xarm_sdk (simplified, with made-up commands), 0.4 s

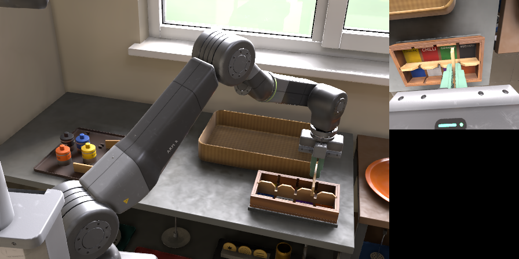R 501 -518 113, 0 1 -100, -19 -98 -1, 5. Base. Camera -540 -289 858, 85 9 -51, 11 -99 0
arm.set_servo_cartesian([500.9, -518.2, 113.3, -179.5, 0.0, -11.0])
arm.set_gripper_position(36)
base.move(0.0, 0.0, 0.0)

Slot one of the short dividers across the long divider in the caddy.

arm.set_servo_cartesian([499.9, -531.3, 91.7, -179.9, -0.1, -11.0])
arm.set_gripper_position(0)
base.move(0.0, -0.1, 0.0)
